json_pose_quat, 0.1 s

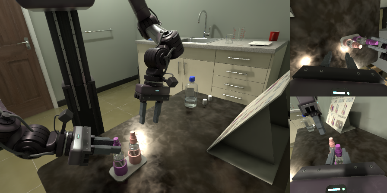R 430 59 106, 12 93 -36, 99 -13 1, 21. L 374 195 123, 15 -26 -95, 5 -96 27, 44. Base. Camera 820 2 436, -84 35 -42, 41 91 -6
{"right": {"position": [0.430, 0.059, 0.106], "rotation": [0.372, -0.617, -0.546, -0.427], "gripper": 0.021}, "left": {"position": [0.374, 0.195, 0.123], "rotation": [0.134, 0.988, 0.036, 0.073], "gripper": 0.044}, "base": [0.000, 0.000, 0.000]}

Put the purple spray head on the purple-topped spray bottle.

{"right": {"position": [0.430, 0.060, 0.103], "gripper": 0.013}, "left": {"position": [0.374, 0.195, 0.122]}}
